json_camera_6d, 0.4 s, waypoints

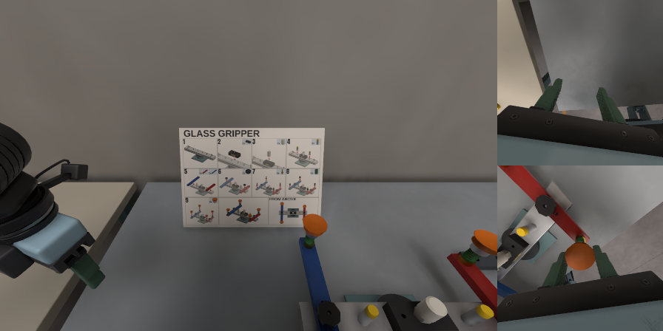R 466 262 228, 1 79 61, 87 29 -39, 45. L -267 164 315, 0 80 60, 95 19 -25, 62. Base. Camera 534, 0 -79 -61
{"right": {"position": [0.466, 0.262, 0.228], "rotation": [0.489, -0.535, 0.689, 0.872, 0.294, -0.390], "gripper": 0.045}, "left": {"position": [-0.267, 0.164, 0.315], "rotation": [0.313, -0.568, 0.761, 0.950, 0.189, -0.250], "gripper": 0.062}, "base": [0.000, 0.000, 0.000]}

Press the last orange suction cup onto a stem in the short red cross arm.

{"right": {"position": [0.467, 0.271, 0.234], "rotation": [0.488, -0.537, 0.688, 0.873, 0.294, -0.390], "gripper": 0.029}, "left": {"position": [-0.267, 0.164, 0.315], "rotation": [0.313, -0.568, 0.761, 0.950, 0.189, -0.250], "gripper": 0.062}, "base": [0.000, 0.000, 0.000]}
